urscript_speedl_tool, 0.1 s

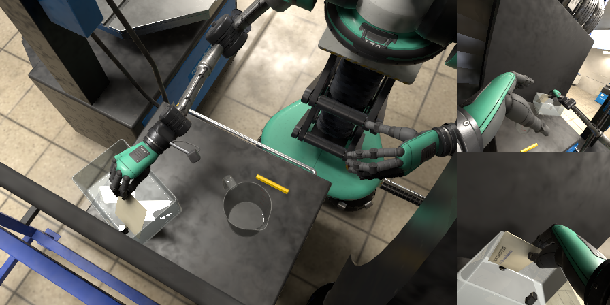R -282 945 294, -40 79 -47, -58 -62 -53, 0, tips 15 43 124, 20 53 125, 4 54 125, -11 44 119, -27 51 109. L 250 729 333, -84 39 37, 51 36 78, 96, tips 15 12 123, 21 -106 124, 4 -106 125, -13 -107 122, -28 -104 102. Camera 1826, -2 92 39, 100 3 0

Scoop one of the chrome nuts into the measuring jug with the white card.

speedl(in_tool([0.012, -0.016, -0.038, -0.18, -0.08, 0.15]), a=5) # right
rq_move(255) # right
set_thumb([0.000, 0.000, 0.000]) # right
set_index([0.000, 0.000, 0.000]) # right
set_middle([0.000, 0.000, 0.000]) # right
set_ring([0.000, 0.000, 0.000]) # right
set_little([0.000, 0.000, 0.000]) # right
speedl(in_tool([0.000, 0.000, 0.000, 0.00, 0.00, 0.00]), a=5) # left
rq_move(0) # left
set_thumb([0.000, 0.000, 0.000]) # left
set_index([0.000, 0.000, 0.000]) # left
set_middle([0.000, 0.000, 0.000]) # left
set_ring([0.000, 0.000, 0.000]) # left
set_little([0.000, 0.000, 0.000]) # left
